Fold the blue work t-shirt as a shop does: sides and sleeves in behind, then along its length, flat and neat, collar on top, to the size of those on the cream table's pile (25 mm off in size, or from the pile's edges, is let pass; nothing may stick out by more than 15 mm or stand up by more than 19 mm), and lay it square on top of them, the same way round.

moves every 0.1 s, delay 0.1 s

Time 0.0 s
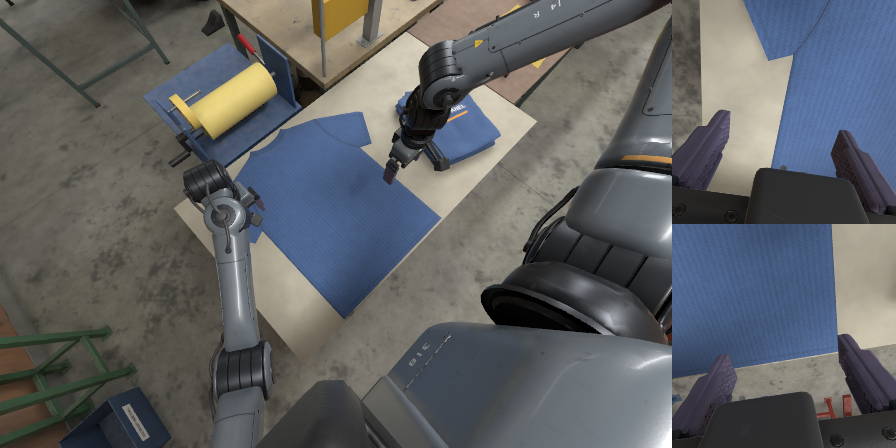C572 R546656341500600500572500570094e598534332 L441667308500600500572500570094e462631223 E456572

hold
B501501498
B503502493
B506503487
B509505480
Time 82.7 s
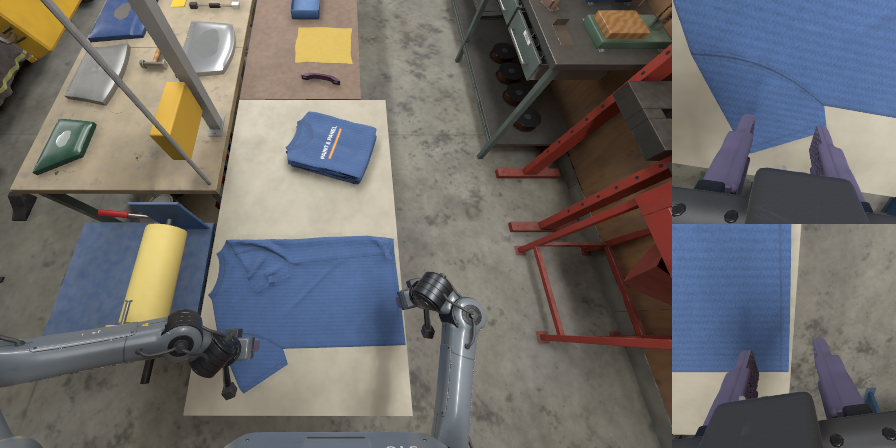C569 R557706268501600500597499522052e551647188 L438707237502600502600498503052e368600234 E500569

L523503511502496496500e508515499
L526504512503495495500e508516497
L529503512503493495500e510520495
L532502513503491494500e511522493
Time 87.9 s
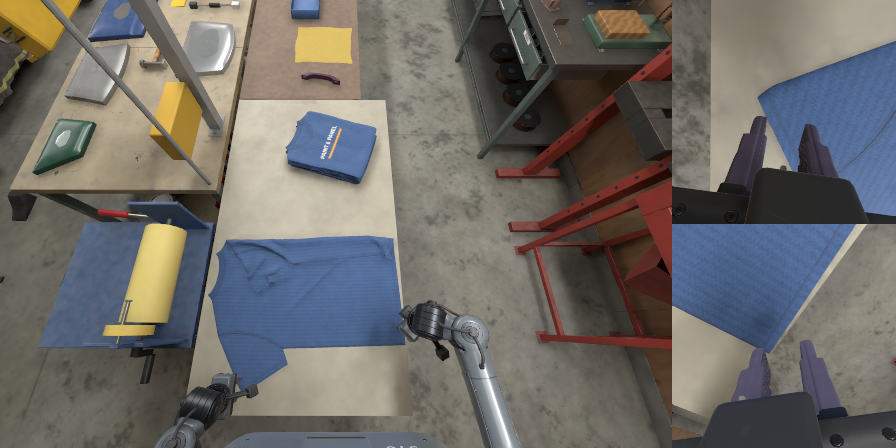C569 R556715252501600500570499572030e580643176 L428725208500600500500500600032e434615137 E500569

R500511489500486500500 L500506500
R499510490500486500500 L500506500
R499510491500486501500 L500506500
R500511492500486501500 L499506500
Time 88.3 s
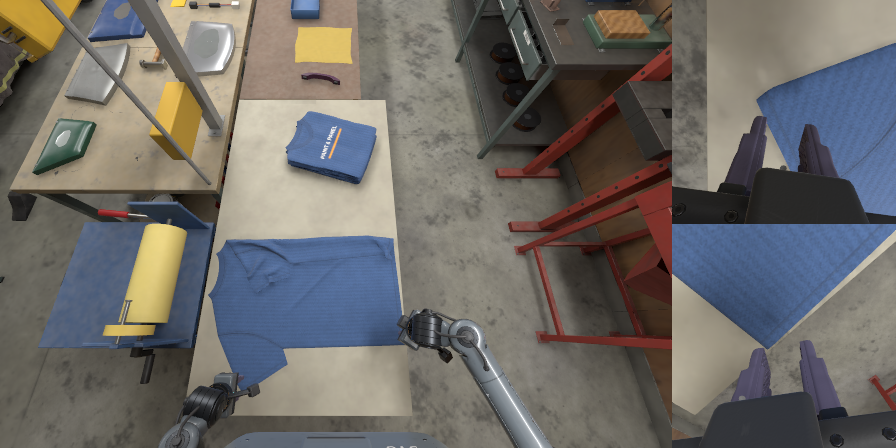C569 R556720247501600500553499585030e597639180 L428728208500600500500500600032e433616138 E500569

R500511492500486501500 L500506500
R500511493500486500500 L500506500
R500512493500486500500 L500506500
R500512494500486501500 L500506500
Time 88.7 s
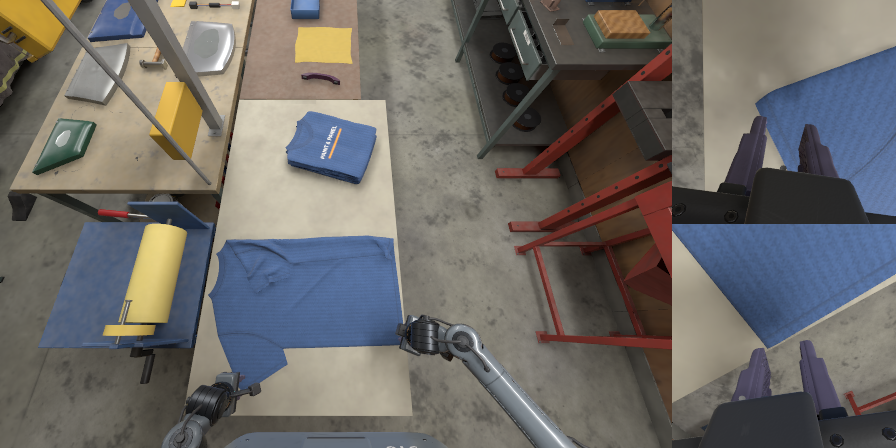C569 R556725244501600500533500594030e607635185 L428731208500600500500500600032e433617139 E500569

R500513494500486500500 L500505499500500499500
R500513495500486500500 L500505500
R500512496500487500500 L499504500
R500511497500489500500 L500503500
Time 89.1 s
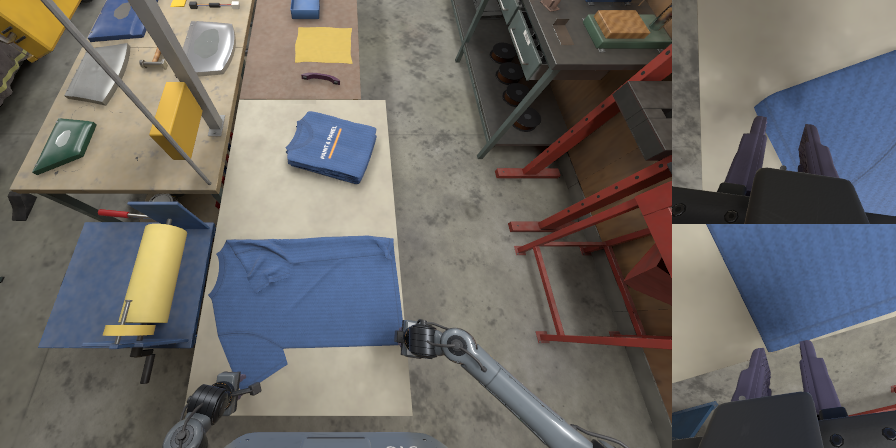C569 R556731241500600500512500599030e613633191 L428733207501600500500500600032e433619140 E500569

R500509497500492500500 L500502500
R500505499500494500500 L500502500
R500502499
hold
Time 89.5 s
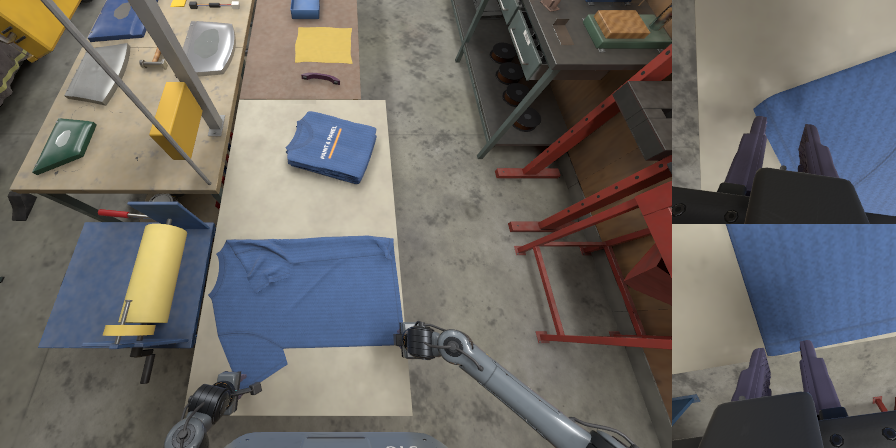C569 R556734240501600500500500600030e614632194 L428734207501600500500500600032e433619140 E500569

hold
hold
R500503501 L500503500
R499506501 L501506500
R499509501500500501500 L501508500
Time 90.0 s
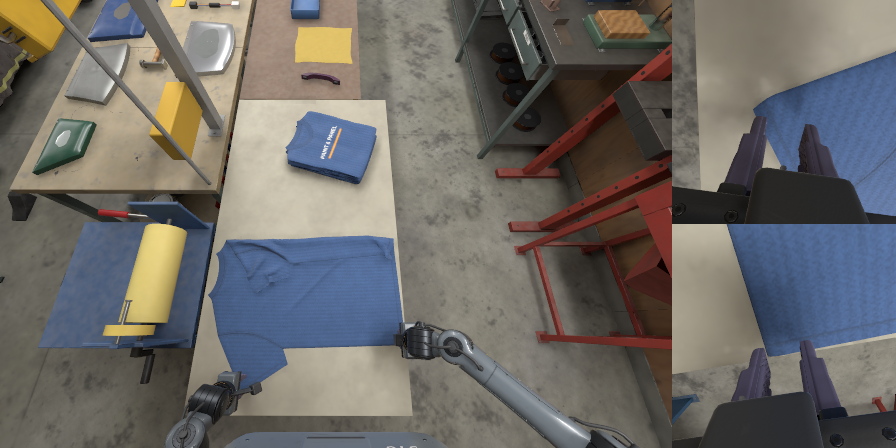C569 R556735240500600500500500600030e614633194 L428735207501600500500500600032e433619141 E500569

R499511501 L501510499
R499512501 L502511499500500501500
R499511500 L502511500
R499509500 L501509500
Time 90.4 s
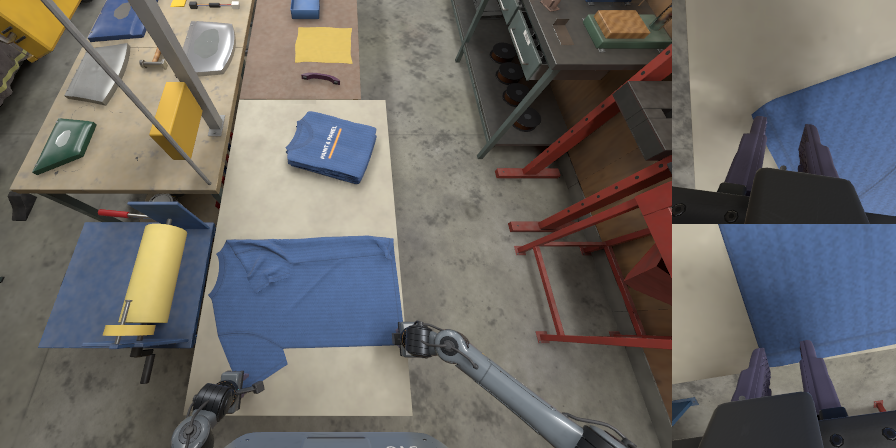C569 R556739241500600500500500600030e613634195 L429739207500600500500500600032e433621142 E500569

R500507501 L501507499
L501504500
R500501500
hold
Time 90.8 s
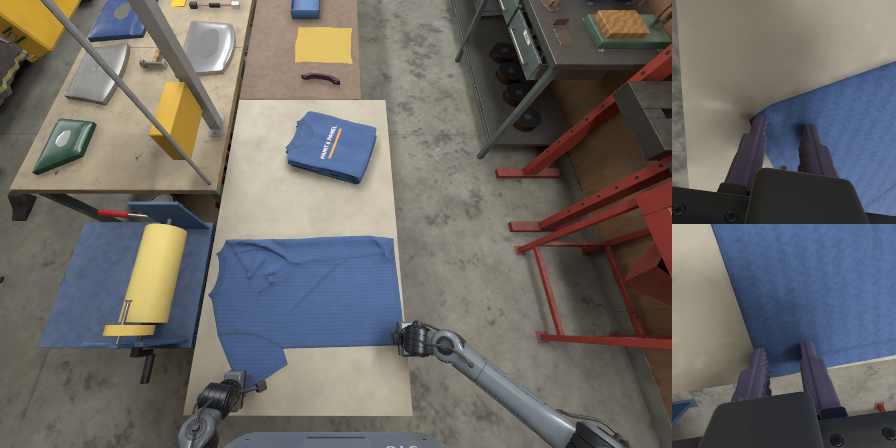C569 R555742241500600500500500600030e612635196 L429742207500600500500500600032e433623144 E500569

hold
hold
R500501500
L500501500
R500501500
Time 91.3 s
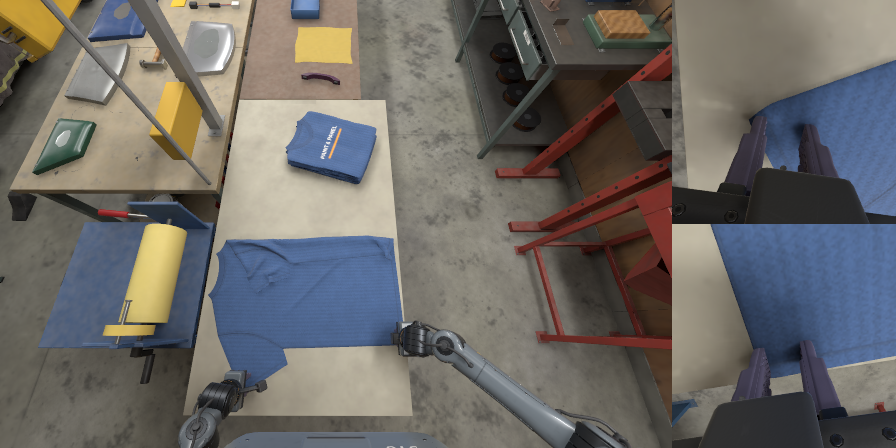C569 R555743241500600500500500600030e611635196 L430742207500600500500500600032e433623144 E500569

R500501500
hold
R500501500 L500501500
hold
R500501500
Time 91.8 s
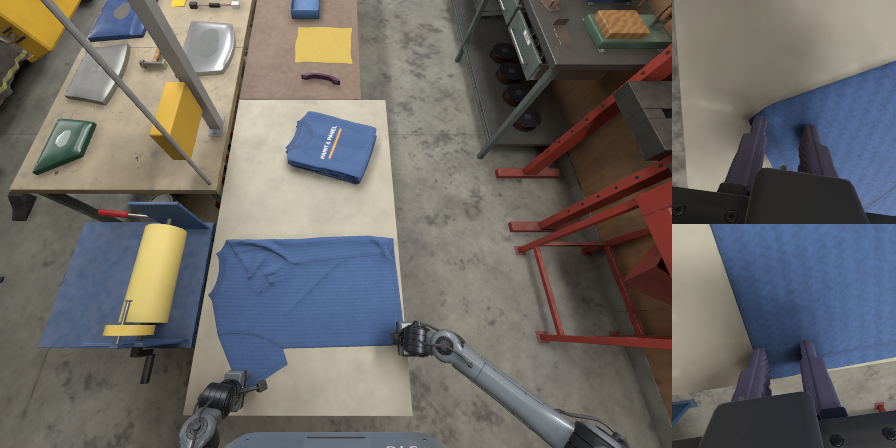C569 R555743241500600500500500600030e611635197 L429743207500600500500500600032e433623144 E500569

hold
R500501500 L499501500
hold
R500502500 L500500500
hold
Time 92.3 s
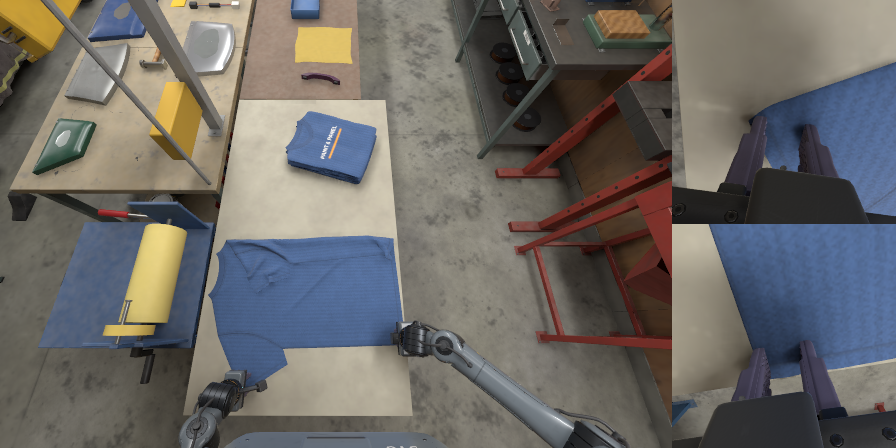C569 R555743241500600500500500600030e611635197 L429743207500600500500500600032e433623144 E500569

R500501499
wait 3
R500502500 L500501500
R500502500500500500496 L500501501501500500493
R500502501
R500502502500500500490 L499501502500500500490
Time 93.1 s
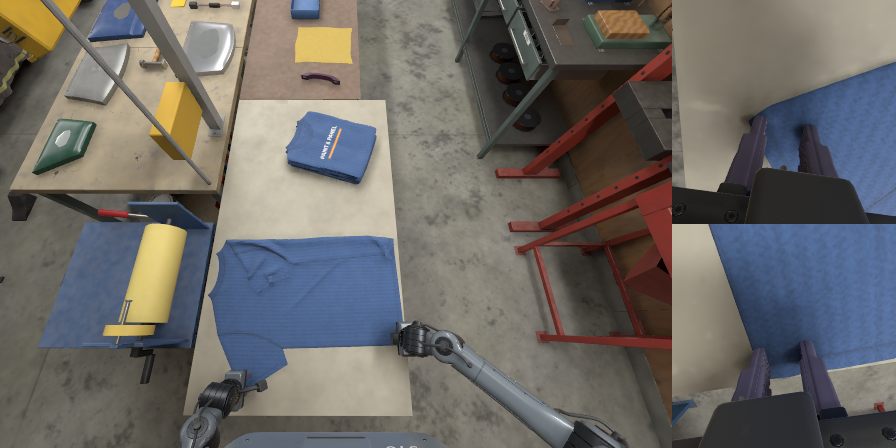C569 R555743241500600500500500600030e611635197 L430743207500600501500499600032e433623144 E500569

R500502502500500500496 L499501503
R500502502499500500497 L500500503
R500502502 L500501502500500500493
R500502503500500500494 L500501503500500500490
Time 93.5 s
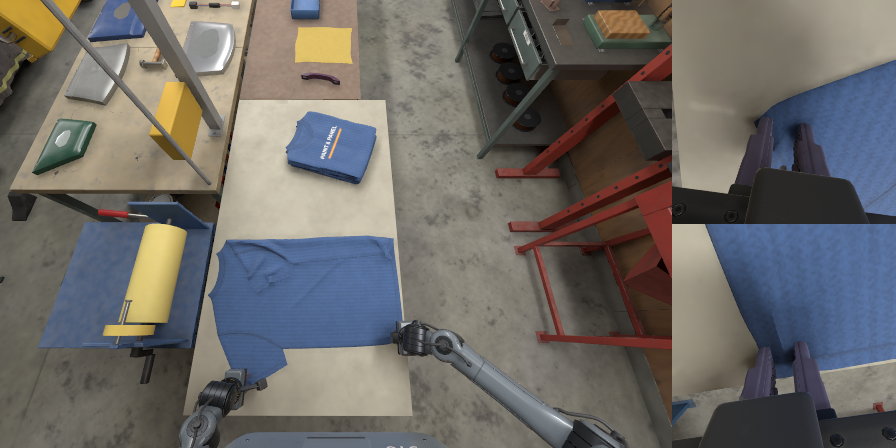C569 R555743242500600500500500600020e611635197 L429743208500600500500500600022e433624145 E500569

R500502503 L500501502
R500502503500500500490 L500502502500500500497
L500501503
R501502502500500500495 L500501503500500500495
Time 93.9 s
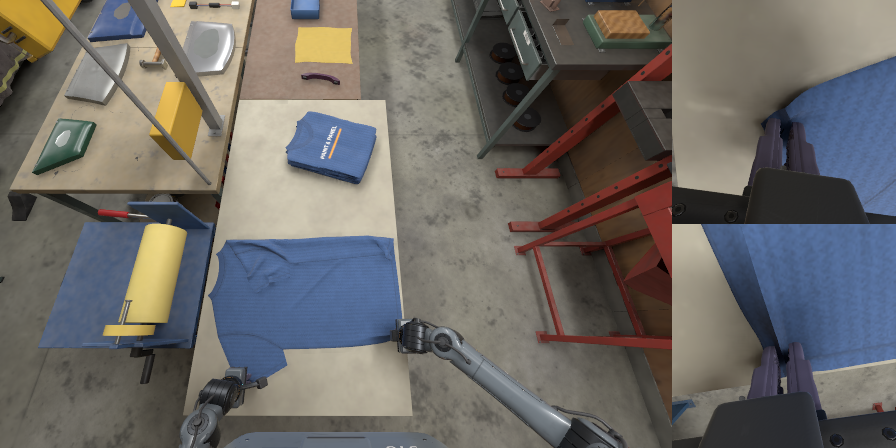C569 R555743243500600500500500600010e610636198 L429743209500600500500500600009e433624145 E500569

R501502503500500500495 L500502503
hold
L500501501
R500501501
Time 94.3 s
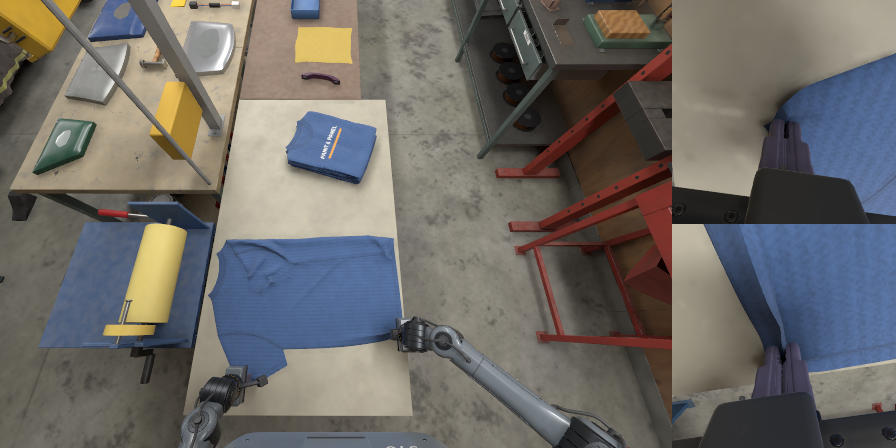C569 R555743244500600500500500600006e610636198 L429743210500600500500500600002e433625146 E500569

R500502501500500500490
hold
hold
hold
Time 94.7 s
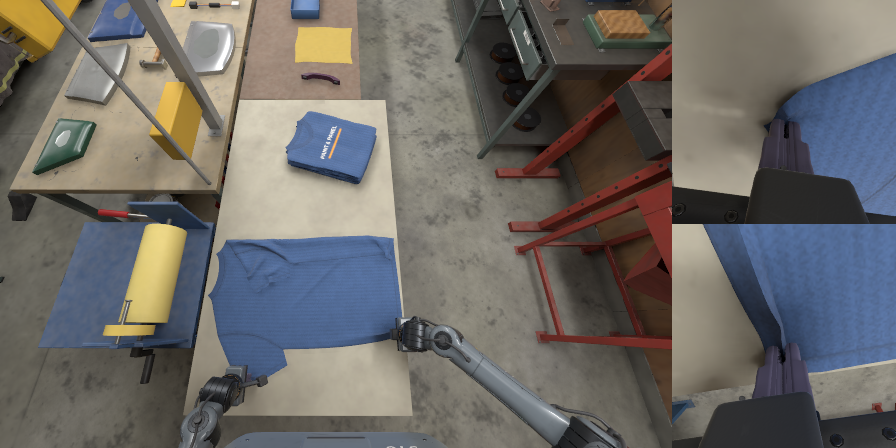C569 R555743244500600500500500600005e610636198 L430743210500600500500500600002e433625146 E500569

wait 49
R501502499
hold
Le508501501
Le520503501
L500502500e527503502
Le529503503
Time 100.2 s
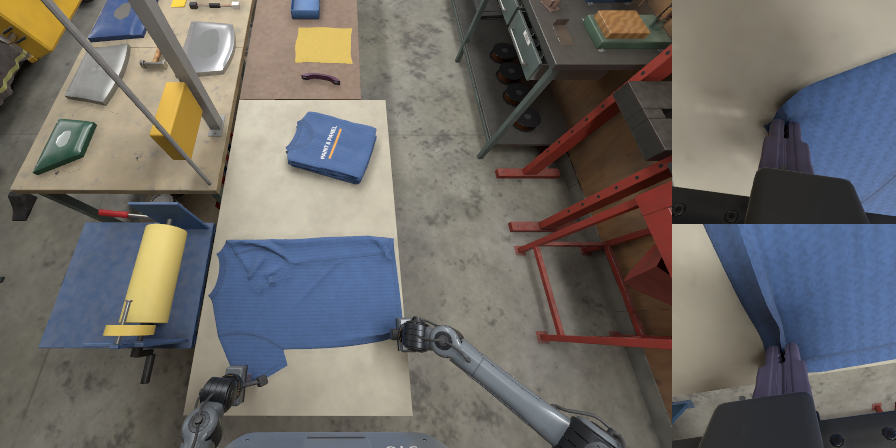C569 R555743244500600500500500600004e610636198 L429743210500600500500500600002e437625146 E500569

L500501500e528503505
R501501500 L500499502
R501499501 L500496505
R500497503 L499491509e496500500
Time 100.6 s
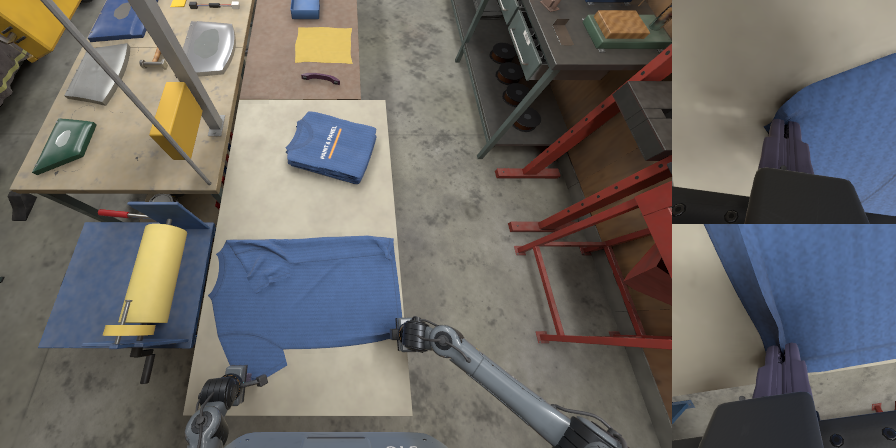C569 R555743244500600500500500600004e610636198 L430743211500600500500500600002e448626147 E500569

R501495505 L500487513
R500493507500501500500 L500484517
R501491508 L501481521
R500490509 L500477524
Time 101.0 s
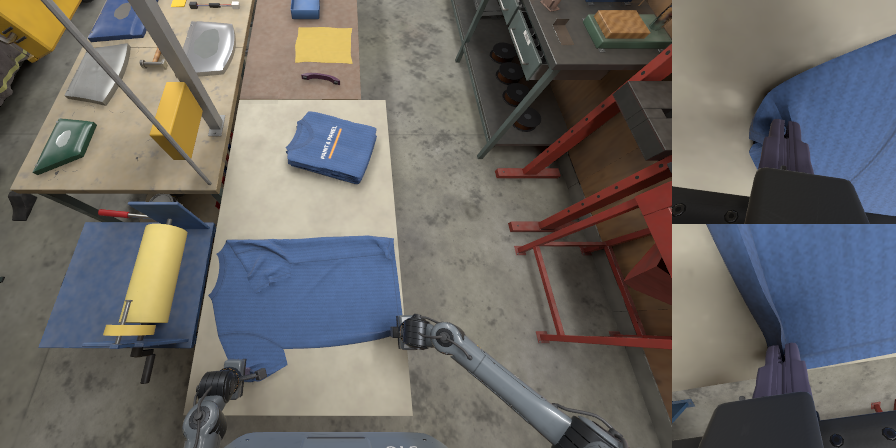C569 R555741246500600500500500600004e610636198 L429738216500600500500500600002e447627147 E500569

R500491509 L499476525
R500492509 L500476525
R500491510 L500475526
R500491510 L500475527
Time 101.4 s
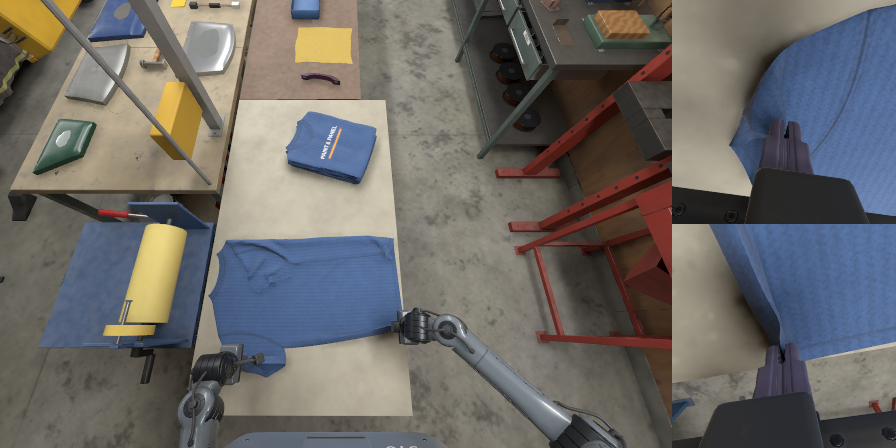C569 R555737250500600500501500600004e610636199 L429727227500600500500500600002e449629150 E500569

R500492510 L501476527
R500493510 L501477527
R500492510 L500477527
R501492510 L500478527
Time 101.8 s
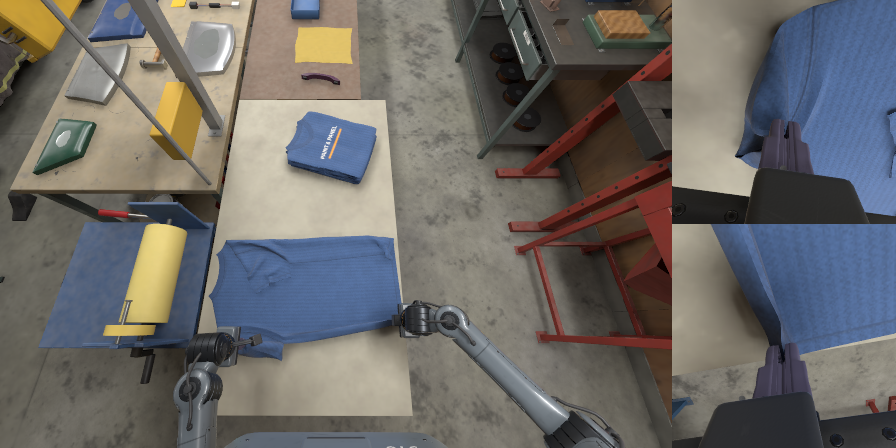C569 R555733254500600500501500600004e608637200 L430716239500600500500500600002e452633156 E500569

R501493510 L500479527
R500493509 L500479527
R499493509 L500480526
R500494508 L500483522
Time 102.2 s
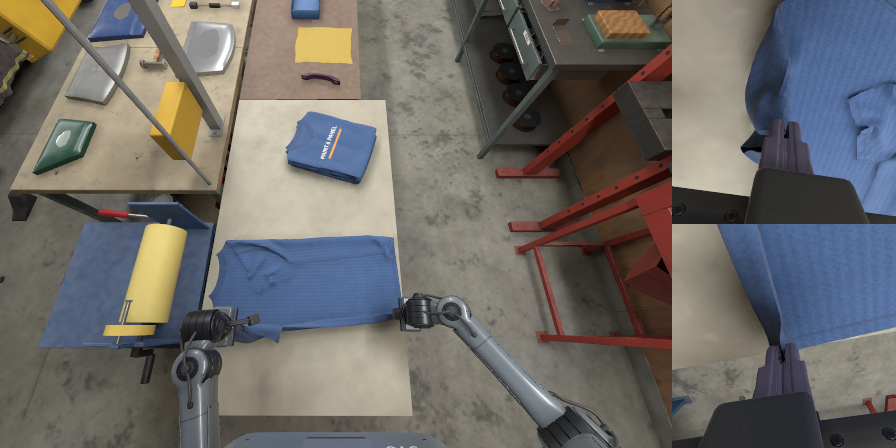C569 R556730258500600500501500600004e606639201 L430706251500600500500500600002e453639164 E500569

R500496507 L500487518
R500497505 L500491514
R500497503 L500493510
L501496505
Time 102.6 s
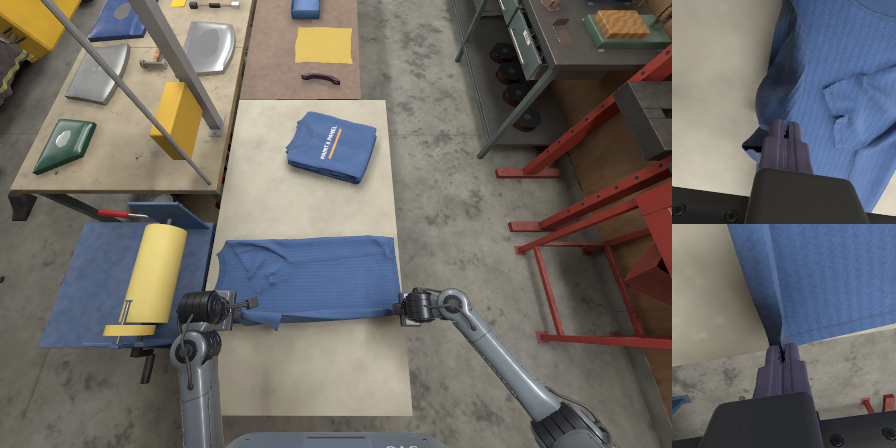C569 R555728261500600500501500600004e605640203 L429700259500600500500500600002e452642172 E500569

R500500501
L500500500
R500500500
hold
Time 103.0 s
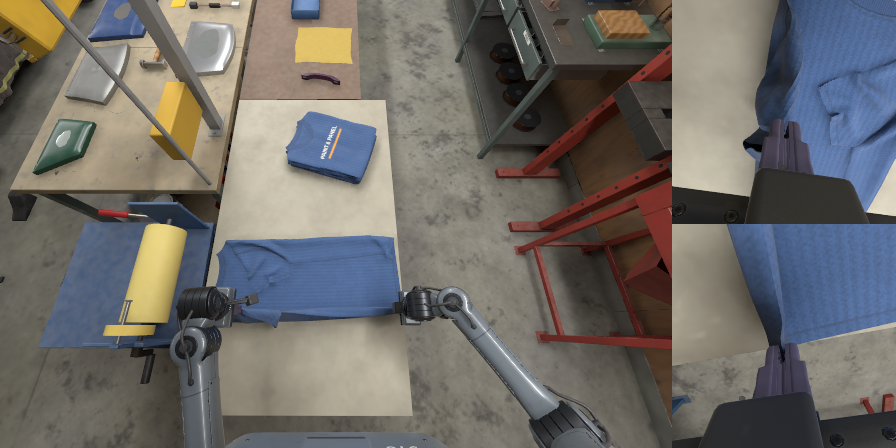C569 R555727262500600500501500600004e604640203 L430699261500600500500500600002e451643173 E500569

hold
hold
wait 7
R500500501 L500501504
R500501503 L500501509
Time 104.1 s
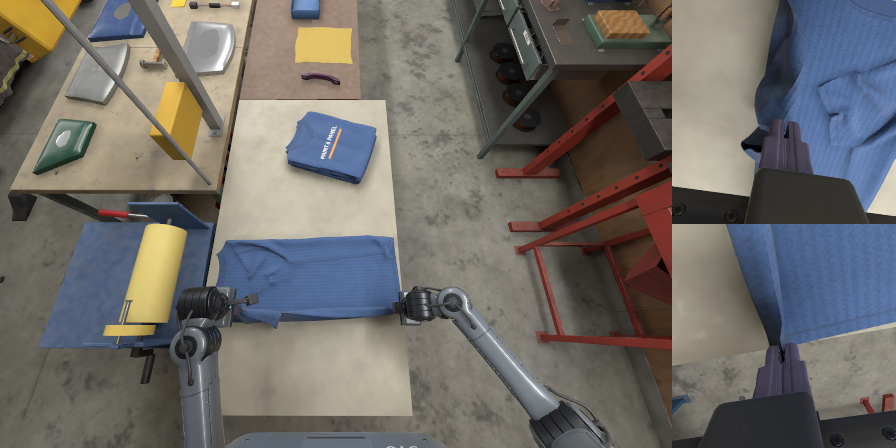C569 R555727262500600500501500600004e604640203 L430699261500600500500500600002e451643173 E500569

R500501506 L500501514
R500501507 L499502517
R500502508 L499505521
R500502509 L500506525
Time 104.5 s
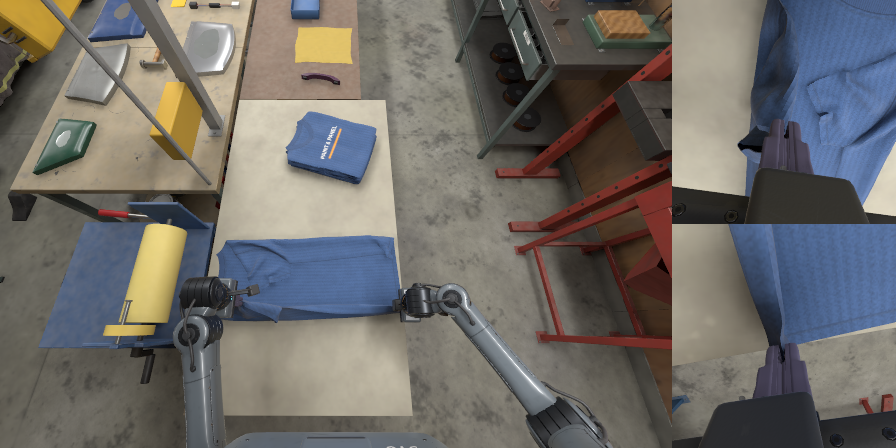C569 R556728264500600500501500600004e604640205 L429700267500600500500500600002e449645178 E500569

R500502510500499499500 L500508527
R500503509 L500509527
R499504509500500500500 L500511526500500500500
R500505509 L500513525
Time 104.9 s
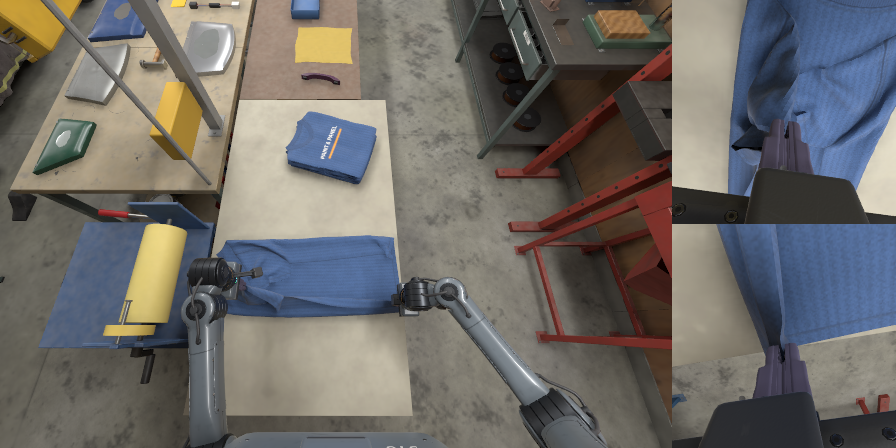C569 R555729268500600500500500600004e602641208 L429704279500600500500500600002e445649189 E500569

R500506508 L501516524
R500506507 L501518523
R500506507 L500519521
R500506506 L500520521
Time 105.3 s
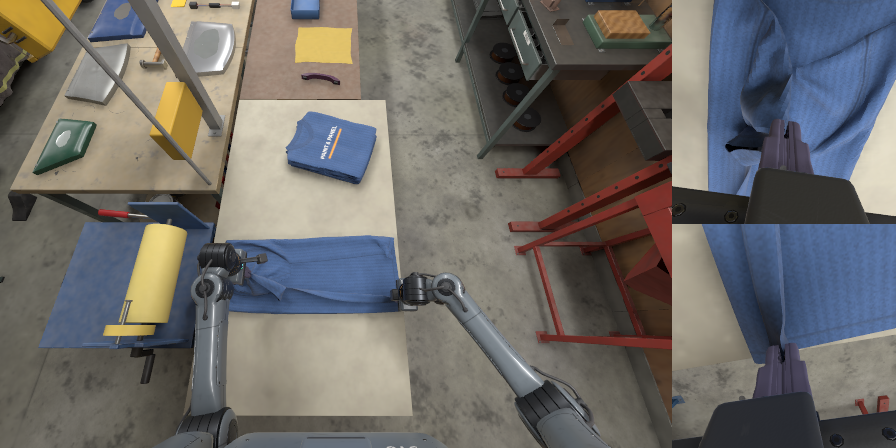C569 R555732272500600500500500600004e601642211 L430712290500600500500500600002e442650199 E500569

R500507506 L500522520
R500507507 L500523519
R500508506 L500523518
R500508505 L500524517
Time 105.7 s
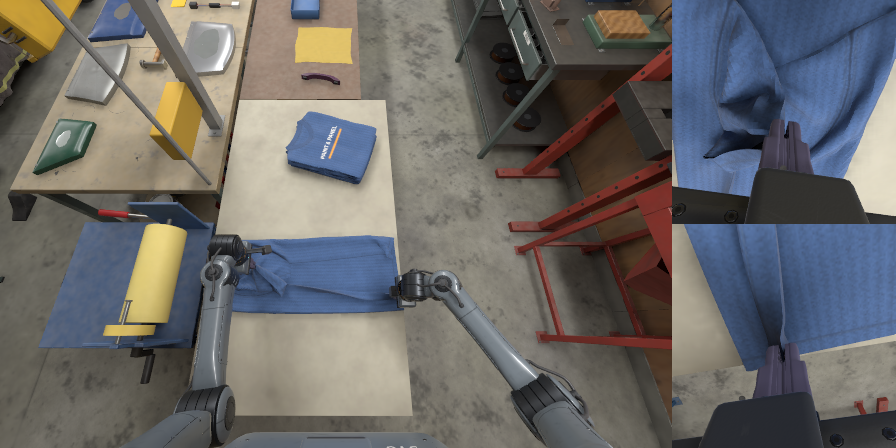C569 R555735275500600500500500600004e600642214 L430722299500600500500500600002e439650209 E500569

R501508505 L500523515
R501507505 L500520513
R500506503 L500517509
R500504502 L500514506
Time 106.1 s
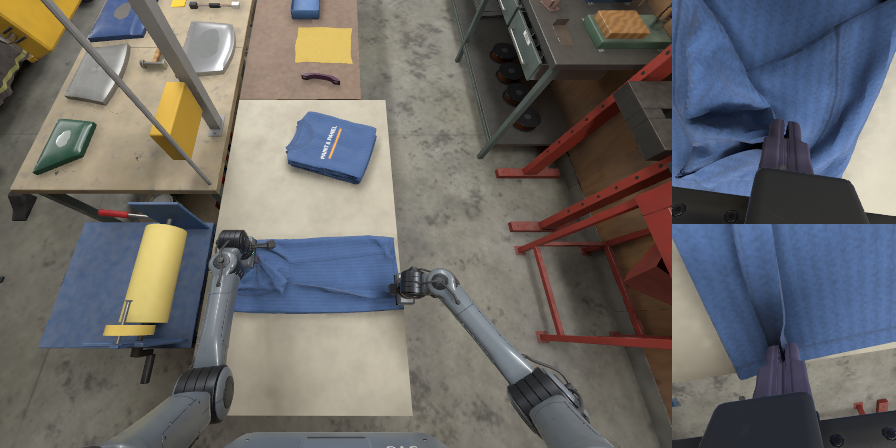C569 R555738277500600500500500600004e599642217 L430732305500600500500500600002e437649218 E500569

R500503501 L500510504
R500502501 L501506503
R500501501 L500503502
hold
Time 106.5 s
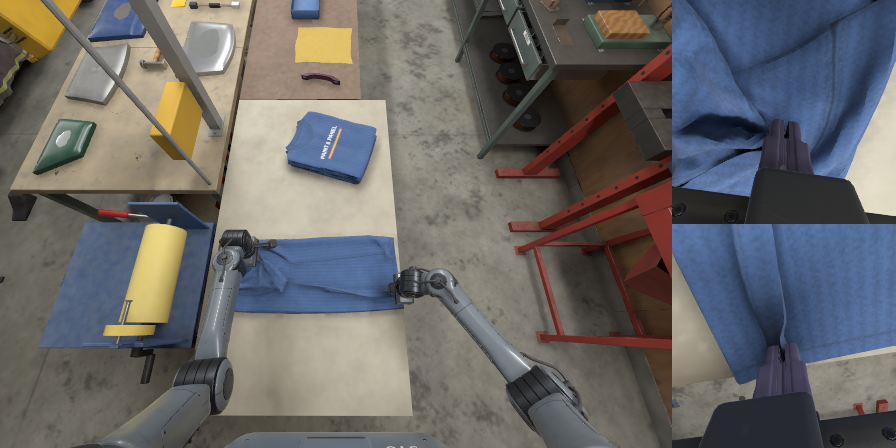C569 R555740278500600500500500600004e598642217 L430736307500600500500500600002e437649222 E500569

L500500500
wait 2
R500501500 L500501501
L500503503
R500502501 L500505504
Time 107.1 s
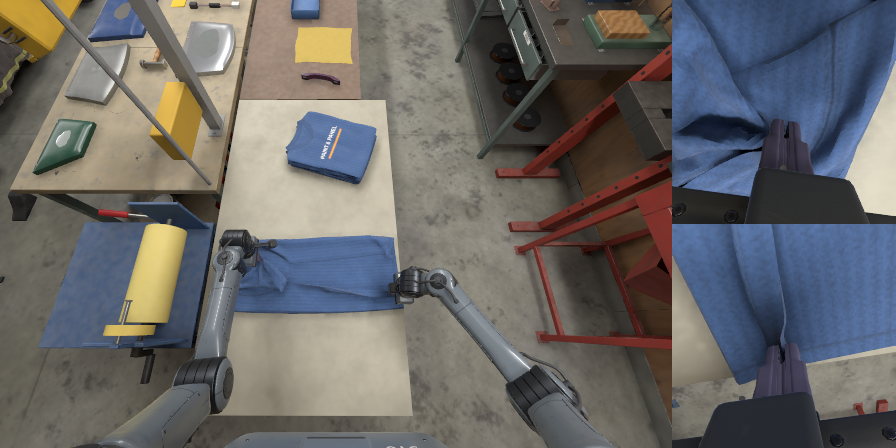C569 R555740278500600500500500600004e598642218 L430736307500600500500500600002e437649222 E500569

R500502501 L500505505
R499502501 L500506505
R499502501 L500506505
L500505504
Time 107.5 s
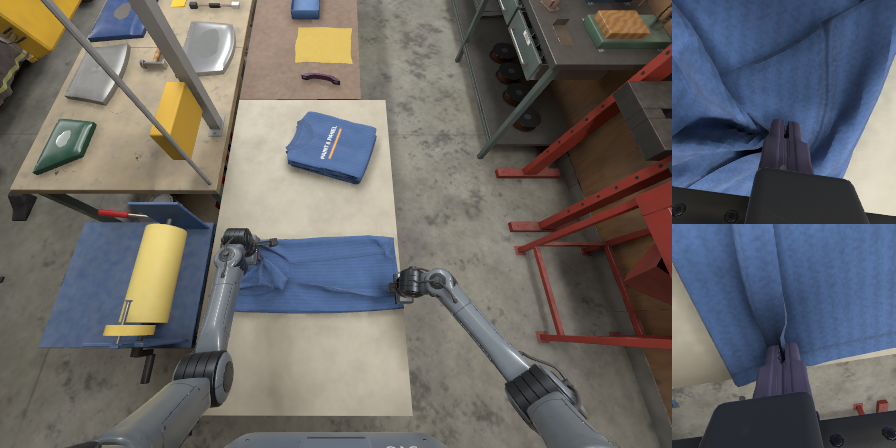C569 R555741278500600500500500600004e598642218 L430738309500600500500500600002e436648226 E500569

R500502500500500500516 L500503503500500500518
L500502502
hold
L500500500
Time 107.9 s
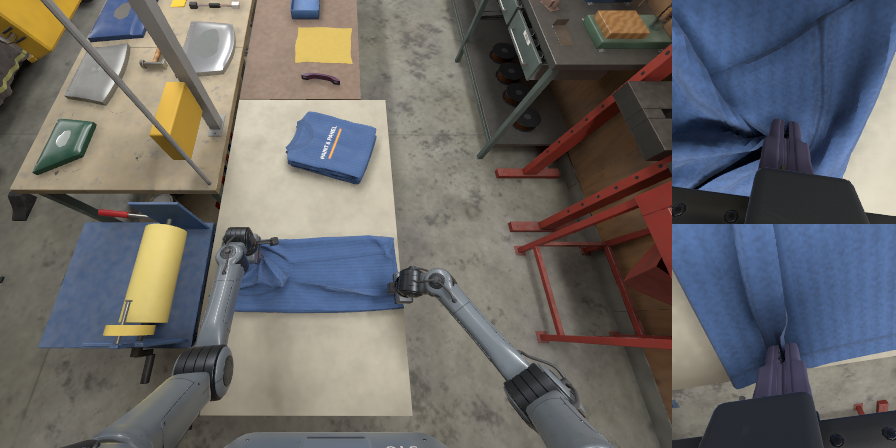C569 R555741278500600500500500600004e598642218 L430740310500600500500500600002e436647228 E500569

hold
R500500500
hold
hold
hold
